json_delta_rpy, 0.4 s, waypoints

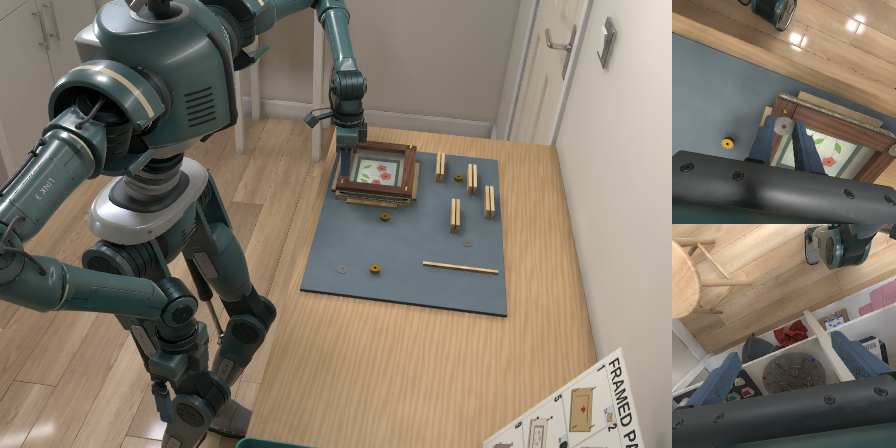R 222 -352 16, 0 -1 -100, 1 100 -1, 110. L 284 301 94, 0 0 -100, -32 95 0, 22. Base. Camera 702 -1020 1003, -25 75 -61, 94 34 4

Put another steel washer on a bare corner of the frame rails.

{"right": {"position": {"x": -0.3, "y": -0.1, "z": 0.4}, "rotation": {"roll": 0.5, "pitch": 0.0, "yaw": 0.4}}, "left": {"position": {"x": -4.0, "y": -1.8, "z": -9.3}, "rotation": {"roll": -0.2, "pitch": 0.2, "yaw": 0.1}, "grip": 0.00}, "base": {"forward": -0.1, "left": 0.1, "turn_left": 0.0}}
